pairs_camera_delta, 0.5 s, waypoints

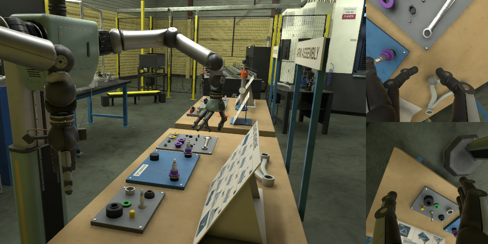R -319 149 801, -3 97 25, -42 -24 88, 126, tips 0 -75 145, 23 74 147, 0 74 147, -23 74 147. L 151 29 1409, -3 97 25, 91 -8 40, 37, tips 0 28 145, 23 -102 130, 0 -26 147, -23 -101 131. Base. Camera 499, 3 -97 -24

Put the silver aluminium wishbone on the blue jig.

R: position x=+6 y=+3 z=-2 rotation rx=-0.2 ry=+0.0 rz=+0.3 index index_x=+0 index_y=+0 index_z=+0 middle middle_x=+0 middle_y=+0 middle_z=+0 ring ring_x=+0 ring_y=+0 ring_z=+0 | L: position x=+6 y=+5 z=-1 rotation rx=+0.2 ry=-0.1 rz=+0.3 grip=+1 thumb thumb_x=+0 thumb_y=+1 thumb_z=+0 index index_x=+0 index_y=+0 index_z=+0 middle middle_x=+0 middle_y=+0 middle_z=+0 ring ring_x=+0 ring_y=-2 ring_z=-2 | base forward=+92 left=+5 turn_left=-6.2
